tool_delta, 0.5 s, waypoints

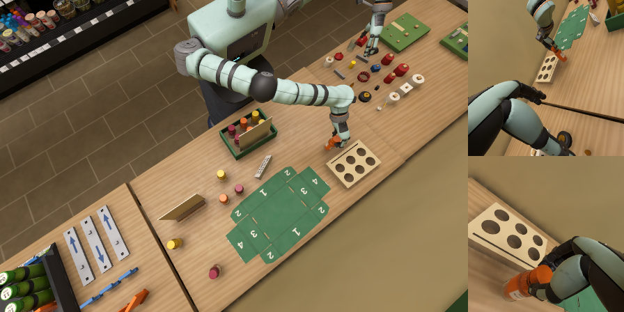R 377 832 346, 1 100 0, 32 0 -95, 23, tips 13 20 104, 17 55 106, 3 55 105. L 502 714 720, 0 100 -1, -1 1 100, 81, tips 13 10 103, 18 -89 104, 3 -90 105. Base. Camera 956, -6 95 32, 100 6 0

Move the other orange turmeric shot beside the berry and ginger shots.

R385499448500500536486t502517495i499488497m500493498 L501500500 B500500500
